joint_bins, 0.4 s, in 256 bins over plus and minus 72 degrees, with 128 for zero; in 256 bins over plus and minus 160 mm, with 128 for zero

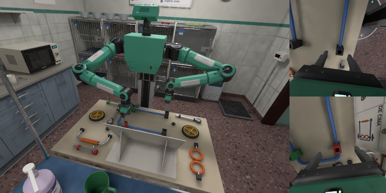R joints 70 21 -97 100 -111 80 -8, 500 -19 107, 0 0 -100, 100 -1 0, 110. L joints 72 65 -117 143 -131 72 -5, 284 256 122, 1 -1 -100, -100 5 -1, 66. Torso joints 759. Base. Camera 1204 250 761, -84 -17 -52, -23 97 5

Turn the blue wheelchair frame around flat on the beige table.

128 128 128 128 128 128 128 255 125 128 127 127 123 127 133 153 128 128 128 128
